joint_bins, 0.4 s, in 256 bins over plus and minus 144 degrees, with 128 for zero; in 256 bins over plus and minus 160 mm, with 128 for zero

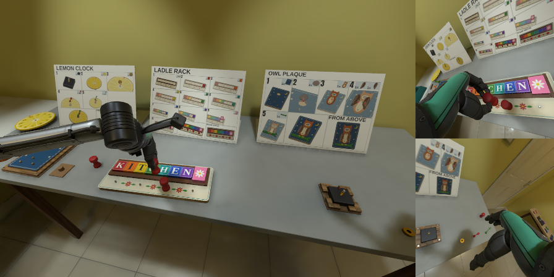R joints 115 90 -85 126 -114 101 -106, 421 -411 270, -1 0 -100, 69 -72 -1, 96, tips 15 -12 123, 21 106 124, 4 106 125, -13 107 122, -28 104 102. L joints 86 72 -81 133 50 -91 91, 447 251 136, -1 -1 -100, -87 -49 1, 19, tips 15 -29 124, 24 -64 126, 6 -62 125, -10 -43 56, -22 -42 51. Torso joints 232. Base. Head 11 32. Camera 149 18 494, 76 17 -63, 20 -98 -3

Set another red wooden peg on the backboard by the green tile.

128 128 128 128 128 128 128 255 128 128 128 128 128 128 128 128 128 128 128 128 128 128 128 123 131 127 125 124 126 139 12 128 129 129 128 128 128 128 127 128 128 128 128 128 128 128 128 128 128 128 128 128
